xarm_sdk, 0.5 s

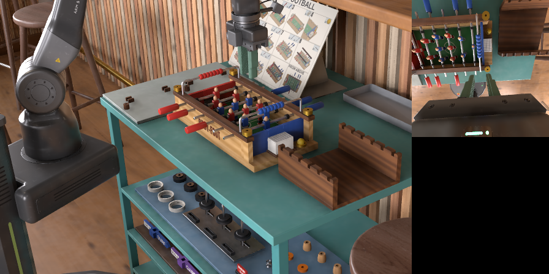R 404 -379 253, 0 0 -100, -31 -95 0, 27. Base. Camera -849 -1341 897, 66 59 -46, 64 -77 -7
arm.set_servo_cartesian([403.8, -379.0, 253.1, 180.0, -0.2, -17.8])
arm.set_gripper_position(205)
base.move(0.0, 0.0, 0.0)

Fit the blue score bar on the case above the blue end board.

finish()
